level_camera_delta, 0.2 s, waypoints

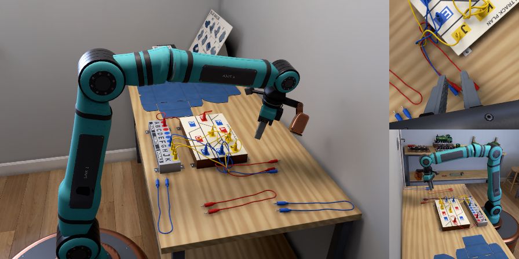R 227 665 1105, -23 97 6, 27 0 96, 22. Camera 1604, 0 51 86, 100 -1 0

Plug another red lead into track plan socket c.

R511506501501574501500
